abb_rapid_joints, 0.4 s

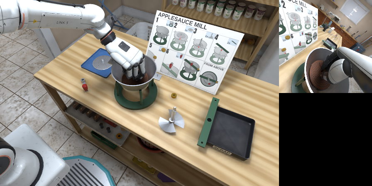R joints -7 18 102 -67 76 86, 632 -80 130, 1 -6 -100, 20 -98 6, 5, tips 22 52 177, 34 78 178, 9 79 179, -14 57 89, -30 57 79. Torso joints 462. Base. Camera 212 -464 729, 46 40 -79, 62 -79 -3
MoveAbsJ [-6.6,18.4,101.7,-66.9,75.9,86.0], vmax, fine, tool0;
g_MoveTo 5.1;
Set_thumb [21.9,52.4,176.8];
Set_index [33.8,78.5,178.0];
Set_middle [9.3,79.1,178.8];
Set_ring [-13.8,57.0,89.0];
Set_little [-29.8,56.5,79.3];
Set_torso [462.3];
Set_base [0.0,0.0,0.0];

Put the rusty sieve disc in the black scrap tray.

MoveAbsJ [-6.5,14.3,96.2,-67.2,84.6,75.5], vmax, fine, tool0;
g_MoveTo 0.0;
Set_thumb [22.9,71.1,170.8];
Set_index [31.7,70.5,175.1];
Set_middle [8.0,68.4,173.8];
Set_ring [-14.1,58.0,82.3];
Set_little [-29.7,58.0,74.0];
Set_base [-0.1,0.1,0.0];
